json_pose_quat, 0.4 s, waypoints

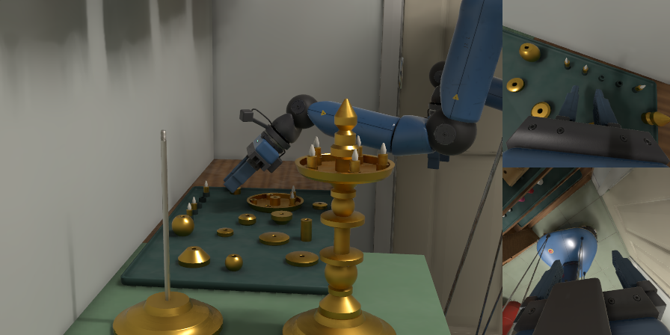R 272 -215 843, 0 0 -100, 0 -100 0, 94. L 596 305 855, 60 38 -71, 54 -84 0, 29. Base. Camera -180 1589 1230, 48 -85 -22, -87 -49 0
{"right": {"position": [0.272, -0.215, 0.843], "rotation": [0.000, -1.000, 0.000, 0.000], "gripper": 0.094}, "left": {"position": [0.596, 0.305, 0.855], "rotation": [0.105, -0.887, -0.259, -0.367], "gripper": 0.029}, "base": [0.000, 0.000, 0.000]}

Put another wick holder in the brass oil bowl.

{"left": {"position": [0.664, 0.356, 0.857], "rotation": [0.109, -0.884, -0.266, -0.369]}}
